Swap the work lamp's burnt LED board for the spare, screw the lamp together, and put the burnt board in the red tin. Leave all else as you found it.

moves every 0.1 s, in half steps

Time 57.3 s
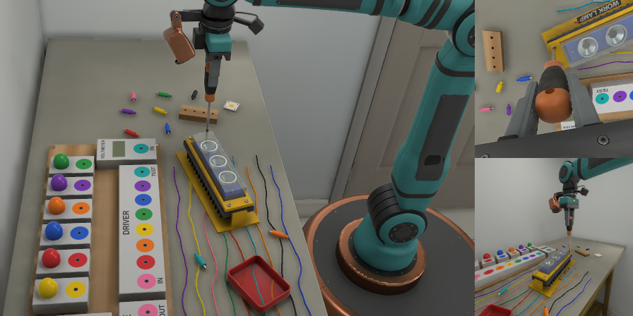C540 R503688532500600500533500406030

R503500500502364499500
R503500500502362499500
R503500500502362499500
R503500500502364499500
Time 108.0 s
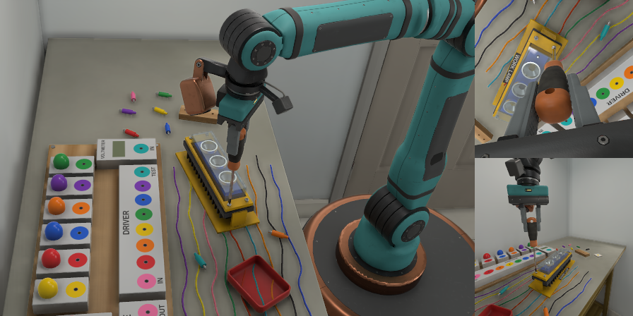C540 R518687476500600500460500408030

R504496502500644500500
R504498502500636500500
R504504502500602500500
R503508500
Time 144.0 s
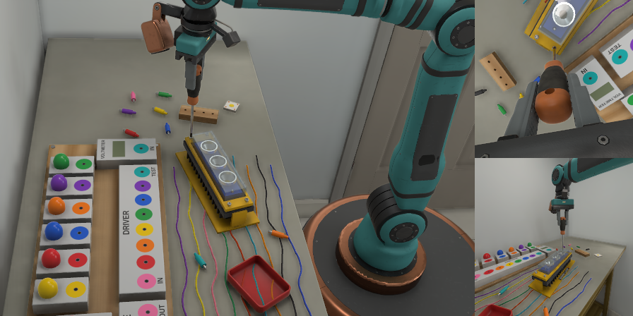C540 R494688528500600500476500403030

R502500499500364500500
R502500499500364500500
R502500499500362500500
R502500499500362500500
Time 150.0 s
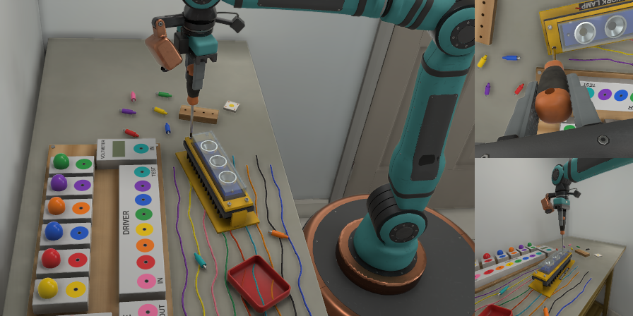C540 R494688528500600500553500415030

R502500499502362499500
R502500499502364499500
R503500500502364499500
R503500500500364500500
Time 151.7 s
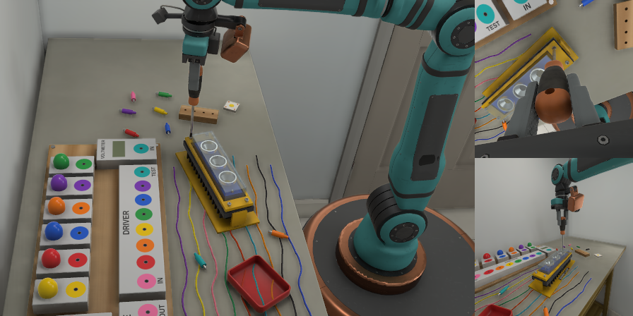C540 R495688527500600500508500600030

R503492500500516500500
R503486500500538500500
R503484500500576500500
R500488500500608500500
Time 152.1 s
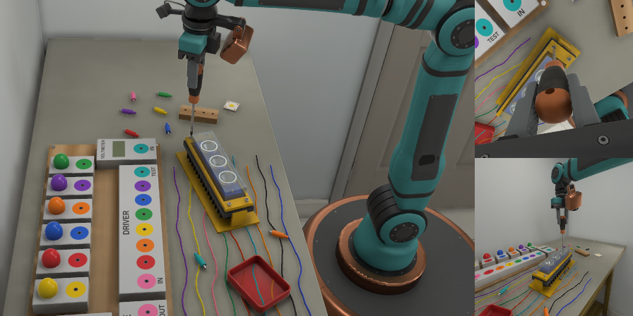C540 R495686527501600500534500594030

R500494500500630500500
R497498500500640500500
R500498500500642500500
R498498501501642502500
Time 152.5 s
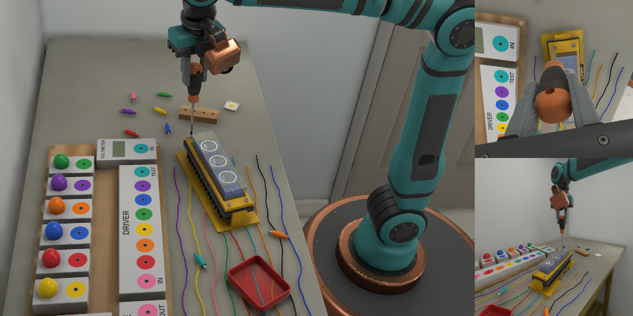C540 R494686527501600500591499541030

R500498503501642502500
R500498503500642503500
R501498502498642501500
R501496502498642501500
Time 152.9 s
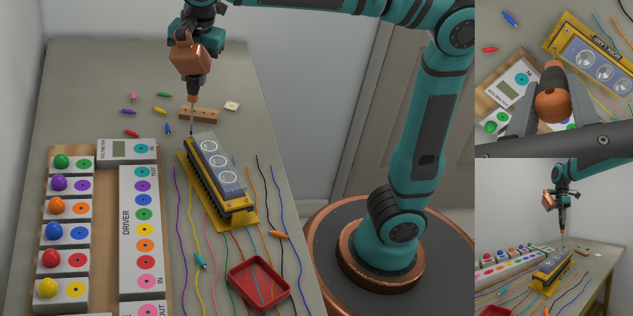C540 R494686528500600500592500460030

R503496503500642500500
R503498503500642500500
R503498503500644500500
R503498503500644500500
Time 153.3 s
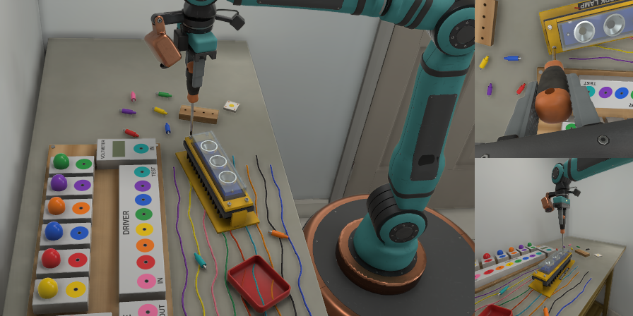C540 R494686528500600500532500405030

R504498502500642500500
R504498502500642500500
R506498500501642502500
R504496502500642500500
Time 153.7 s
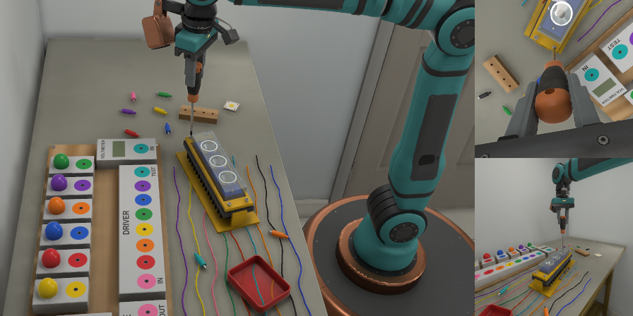C540 R494686528500600500452500413030

R506498500502642499500
R506498500500642500500
R504498499502644499500
R504498499500636500500
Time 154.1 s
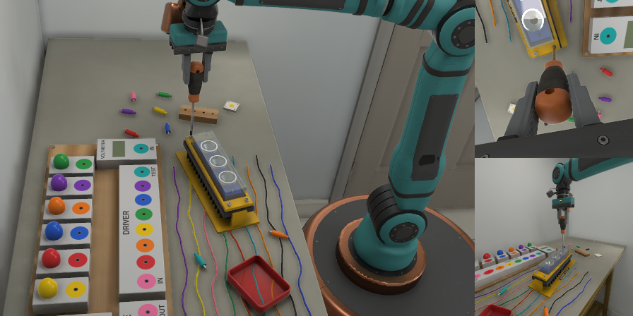C540 R495686528500600500403500477030

R504504499500604500500
R504510499500556500500
R503508500500484500500
R500504500500424500500
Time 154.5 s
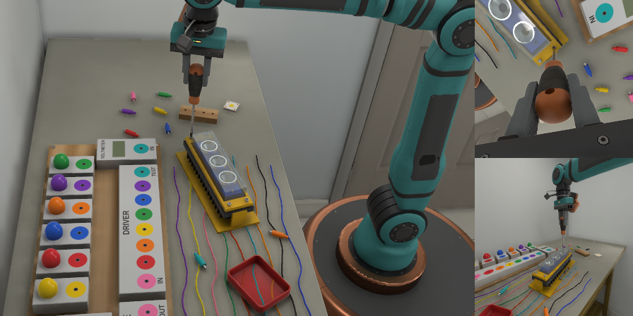C540 R495688528500600500400500502030

R498500501500384500500
R498500501500368500500
R498500501500364500500
R500500500500362500500
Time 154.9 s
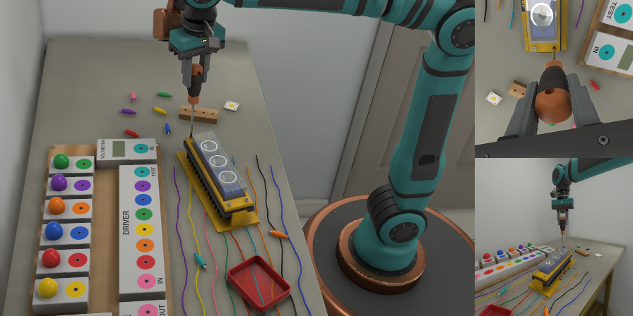C540 R494688528500600500425500433030

R500500500500362500500
R500500500500362500500
R500500500500364500500
R502500499500372500500
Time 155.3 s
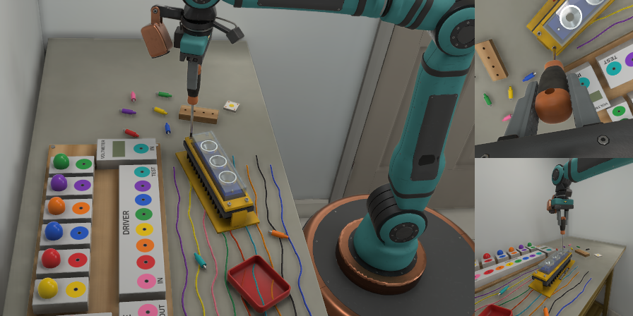C540 R494688528500600500496500400030

R502500499500408500500
R503500500500450500500
hold
hold
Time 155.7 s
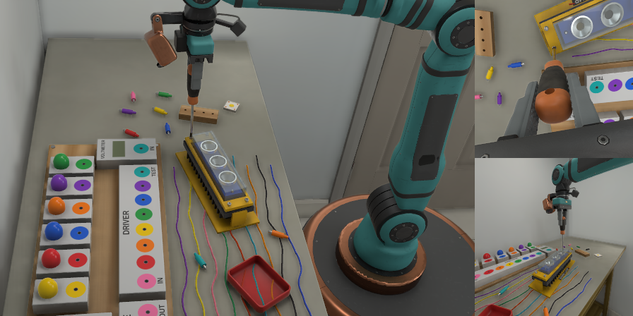C540 R494688528500600500527500404030

hold
hold
R501474502502504499507
R498448501502510499500
R490426504502520499500
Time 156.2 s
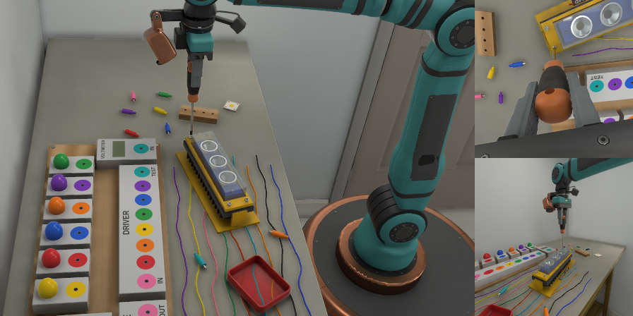C540 R494685528500600500525500403030

R477426507502530499500
R458448513500538497500
R442474518500544497500
R435492522499546496500
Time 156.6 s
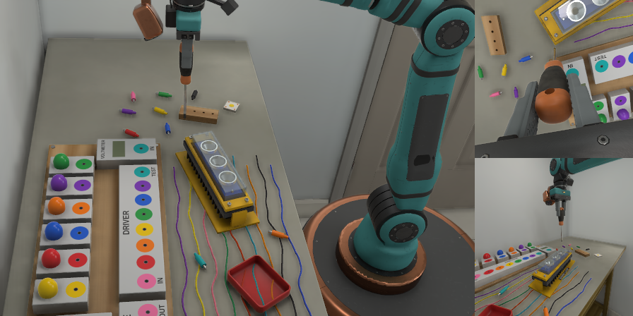C540 R488675530501600500506500400031

R433498523500546497500
R432500522500546497500
R433500521500546497500
R430500520499546496500
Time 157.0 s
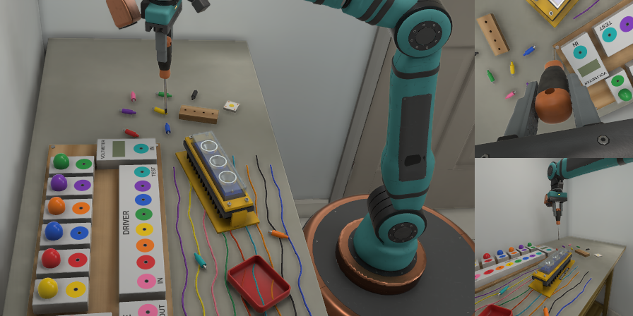C540 R476675533504600499478500402031

R432500522499546496500
R432500522499548496500
R432500519500548497500
R432498519499548498500
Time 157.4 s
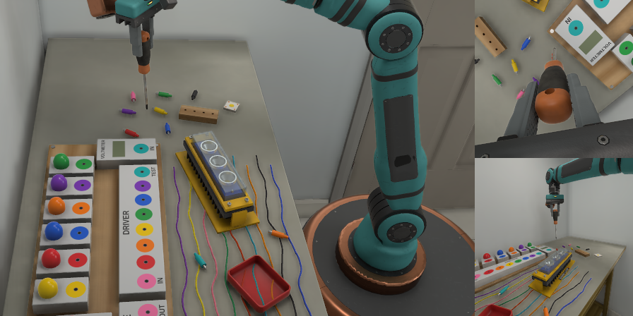C540 R464676537506600497452500412031

R430500520497546497500
R430500520497546497500
R430500520497546497500
R432500519497546497500
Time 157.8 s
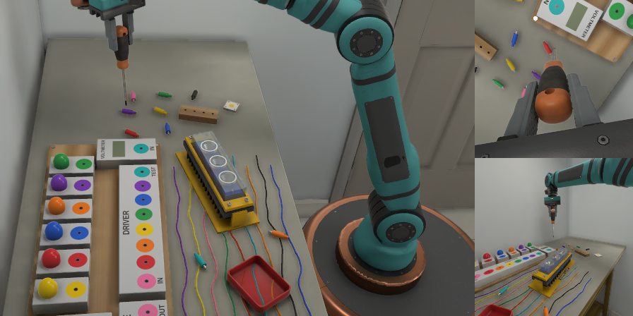C540 R452676540506600494430500428031

R432498519497546497500
R430500520496546498500
R432504519497546500500
R439518518496546498500
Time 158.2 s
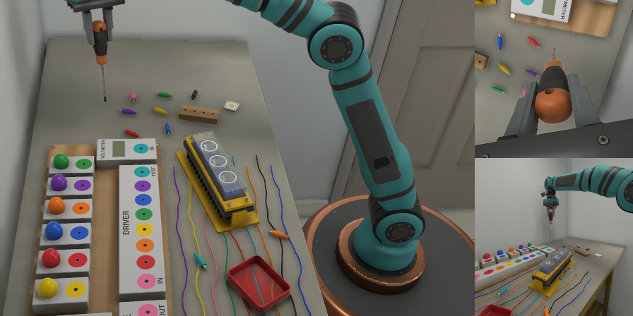C540 R440677544506599491413500450031

R451536516496546498500
R466568516495546497500
R483594514493544498500
R498608513493540498500
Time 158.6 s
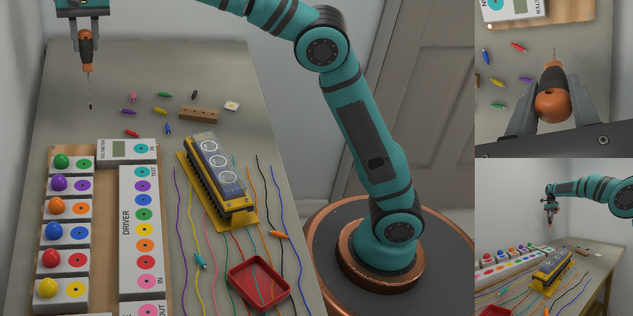C540 R432687547504599486403501475031

R504604510494534500500
R505582506496522501500
R504556507498512501500
R499536527498504501500
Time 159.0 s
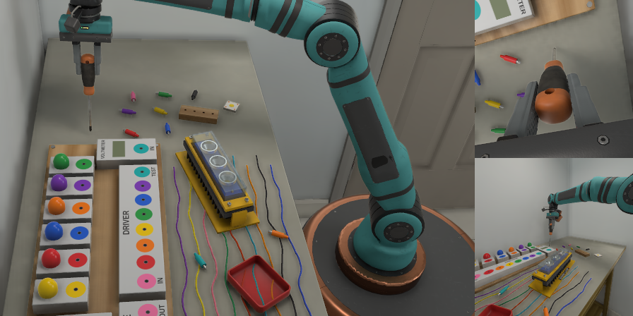C540 R433702548502598483401500490031

R495526552
R491532582497500500500
R493546599496500498507
R492566604
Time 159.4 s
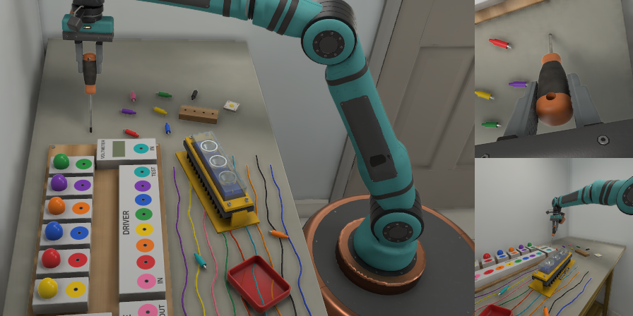C540 R431708560502598481400500491031

R493578599497500500500
R495586586497500500500
R496594575496500501500
R497598558
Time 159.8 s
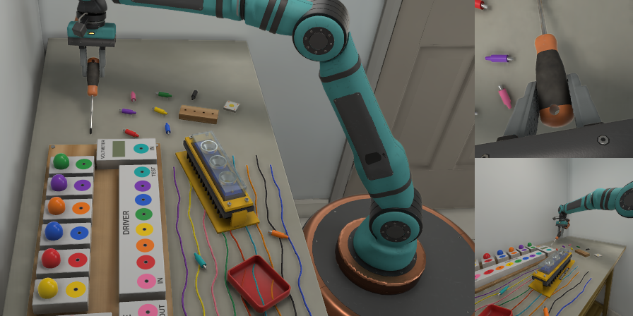C540 R430722575502598478400500491031

R498592541497500500500
R501570523
R502552514
R502536506498500501500
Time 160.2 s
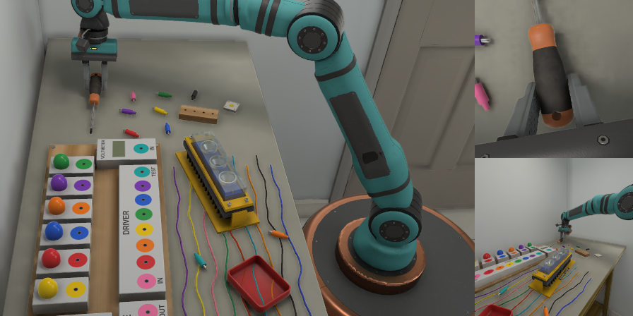C540 R429735581503597476400500491031

R503530503498500501515
R503520500
hold
hold
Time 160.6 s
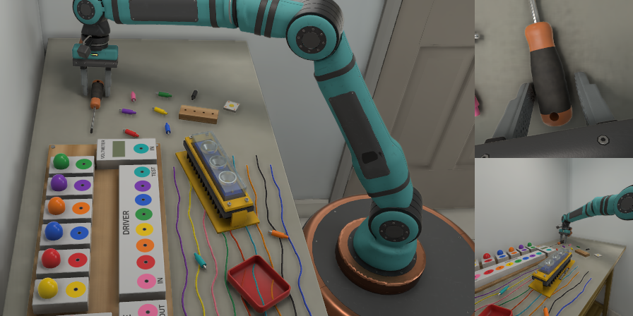C540 R429740582502597476400500491046

hold
R502496499
hold
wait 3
R502496496
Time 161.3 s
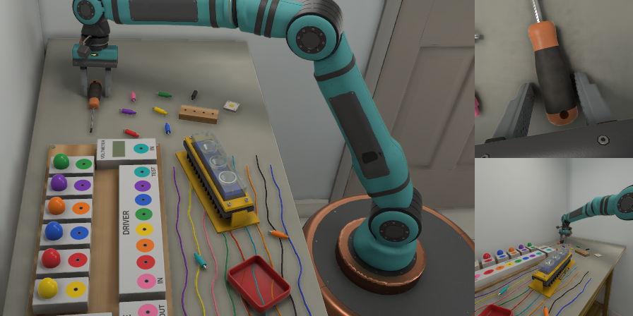C540 R429740582502597476400500491046

hold
hold
hold
hold
R502468499506500500500
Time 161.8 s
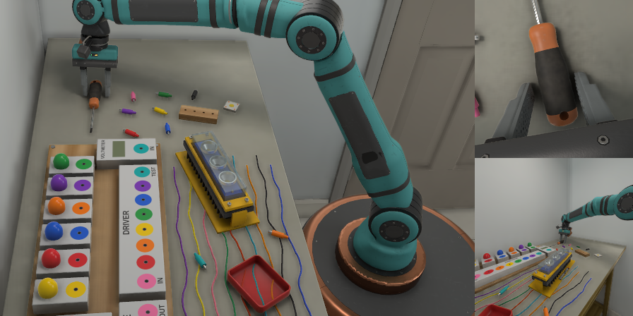C540 R429740581502597476400500491046

R501438502508500501500
R503404500514500501500
R510390496515500503524
R530392474517498501500
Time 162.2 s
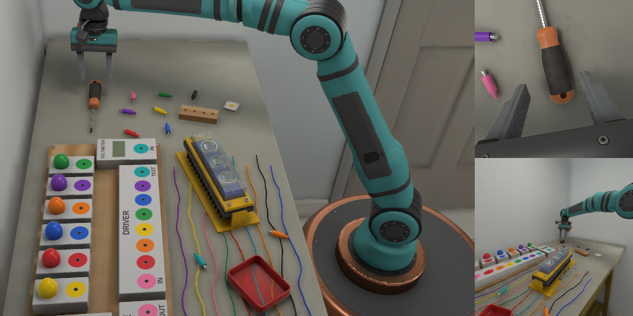C540 R430726581502599483400500490066

R556406452515494503500
R581436425511492501500
R596466409508488501500
R602486401506488500500
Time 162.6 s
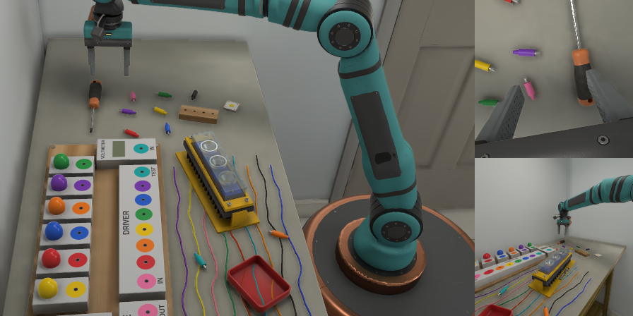C540 R443716569501599490401500486070

R604492397504488502500
R607492397504488502500
R607492397504488502500
R607492397504488499500
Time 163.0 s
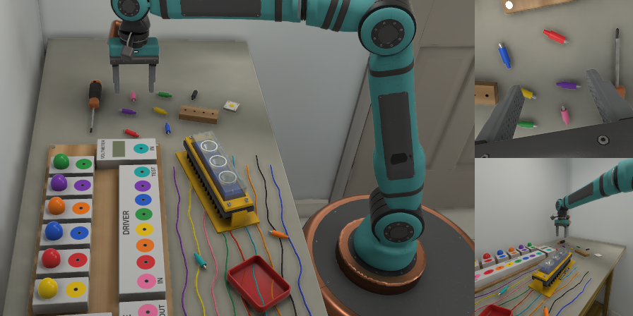C540 R460715552501600493402499479070

R605492399503488500500
R605492399503488500500
R607492397504488502500
R607492397504488502500
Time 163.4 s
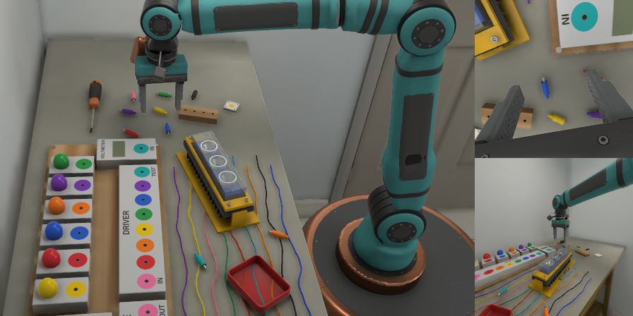C540 R478714535501600495404499472070

R607492397504488502500
R607492400503488500500
R605492399503488500500
R604492400503488500500
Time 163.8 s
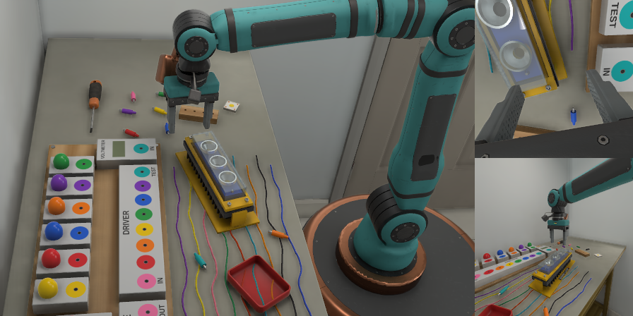C540 R496713518500600498406500465070

R601494402503488500500
R587494417503490500500
R569494436503492500500
R541496462
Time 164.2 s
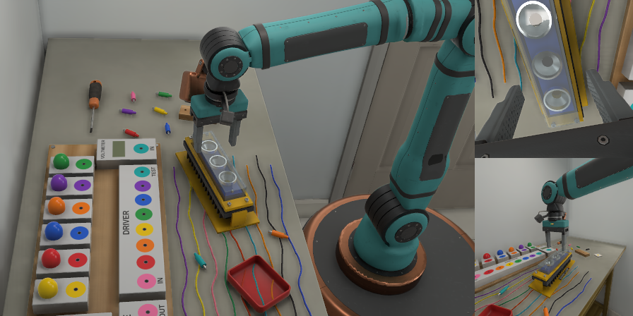C540 R510713505500600500408500460070

hold
R507498496
hold
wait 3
R500498503
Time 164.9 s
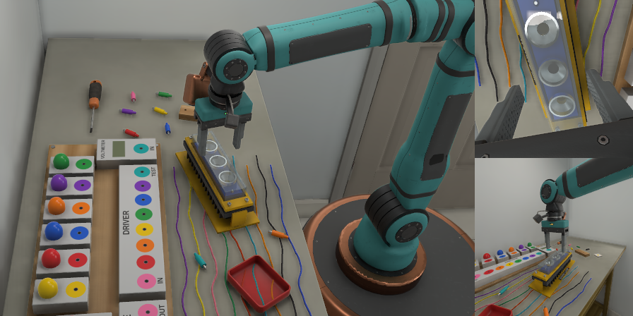C540 R511713503500600500409500459070

hold
hold
hold
R504518502
R504538502
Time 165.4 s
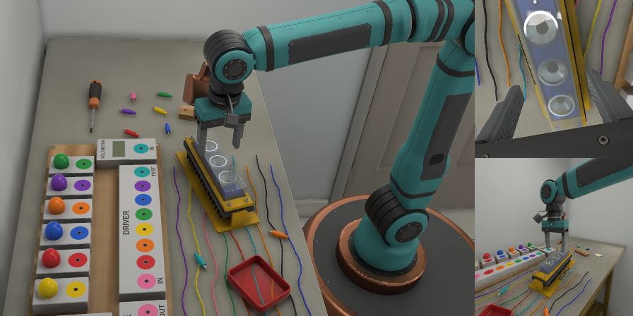C540 R511713504500600500409500460070

R504554502
R503556500
R503548500
R503536500
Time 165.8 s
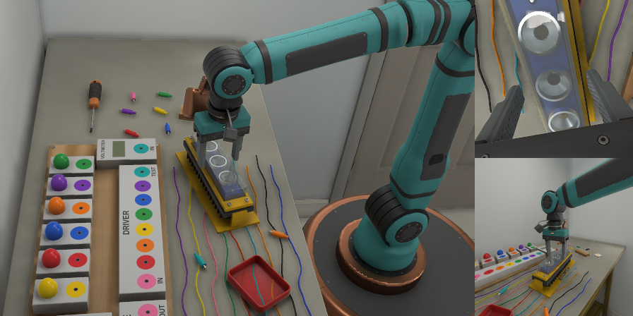C540 R511723504500600500409500459070

R501520502
hold
R501500502
R503498500500500500492
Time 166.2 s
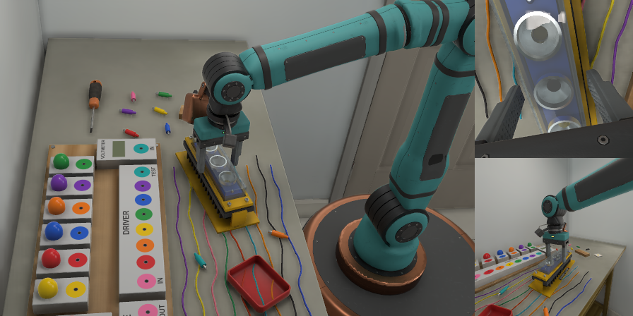C540 R511725504500600500409500460070

hold
hold
R501498502500500500492
hold
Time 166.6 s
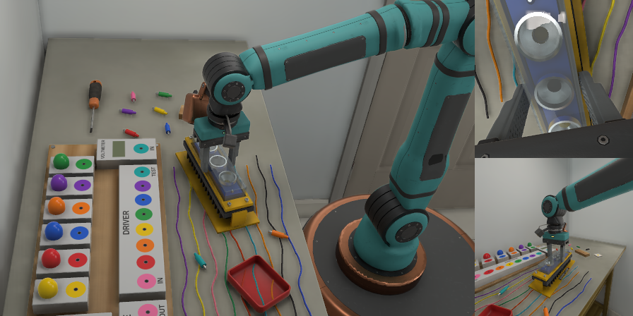C540 R511725504500600500409500459054

R501498502498500501492
hold
R503498500500500500492
hold
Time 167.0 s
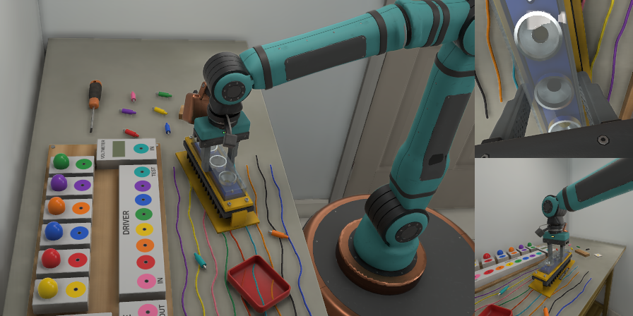C540 R511725504500600500409500459050

hold
hold
R501498502
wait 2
R501488502
R501480502
R503478500
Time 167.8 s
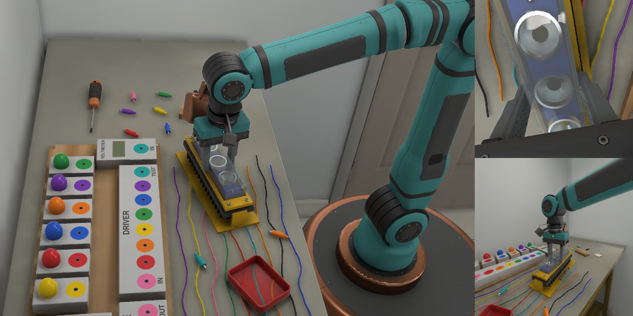C540 R511725504500600500409500459050

hold
hold
R500494500
hold
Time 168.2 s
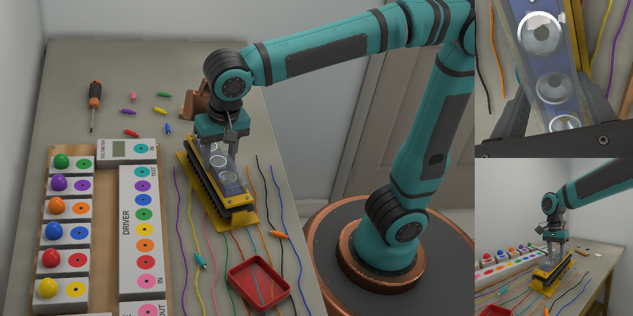C540 R511723504500600500409500459050

hold
hold
hold
R501486502
R501474502
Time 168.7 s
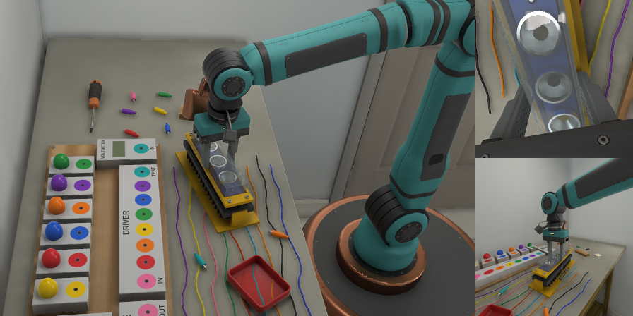C540 R511722504500600500409500459050

R501460502
R503454500
R503454500
R503458500
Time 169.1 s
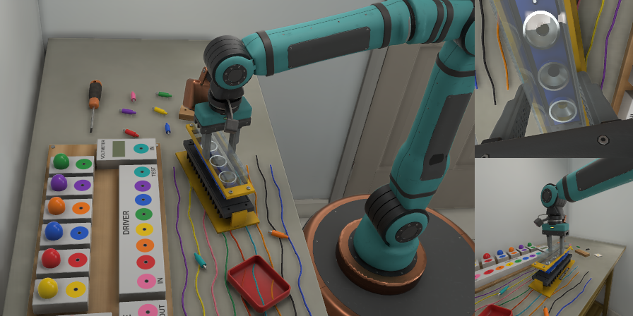C540 R511715504500600500409500460050

R501472502
hold
hold
R503496500
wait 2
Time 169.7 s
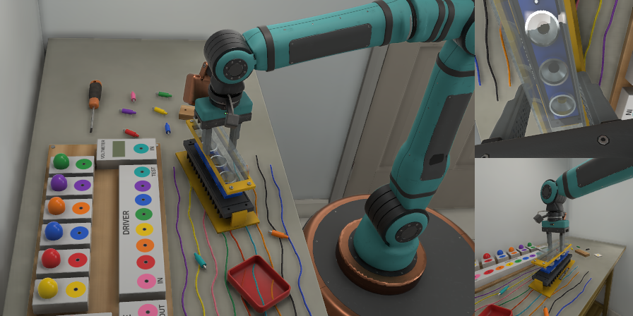C540 R511713504500600500409500459050

hold
R515496521
R532496546
R553494576
R564494593
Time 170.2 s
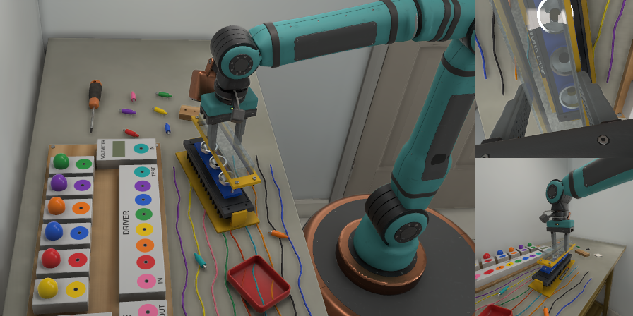C540 R515713510500600500409500459050

R570496603
R572504602500500500500
R559530584
R544558560
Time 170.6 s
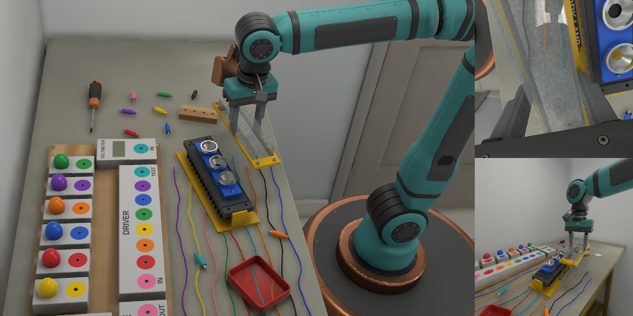C540 R526714526500600499409500459050

R523584533
R510592515
R504584505
R503566500
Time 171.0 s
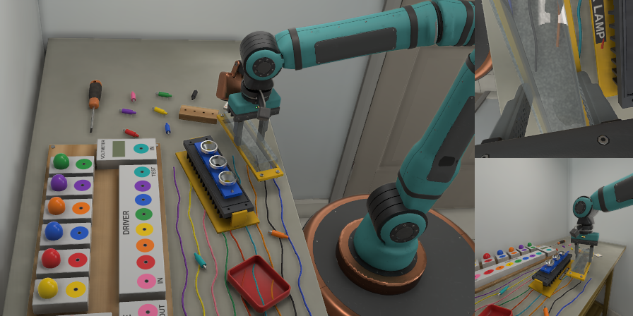C540 R529729530500600500409500459050

R503540500
hold
hold
hold
